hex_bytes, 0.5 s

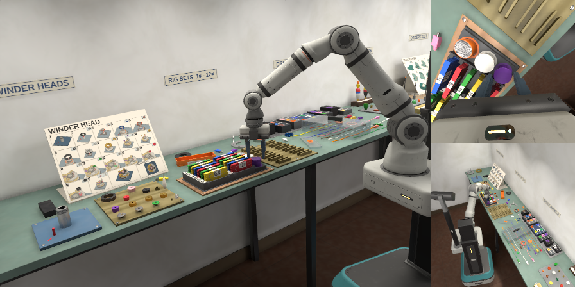R 123 449 1300, 0 100 0, 97 0 -24, 47. Base. Camera 509, -2 28 96, 100 8 0

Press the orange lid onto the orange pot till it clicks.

C699096897F98015F589D800800800
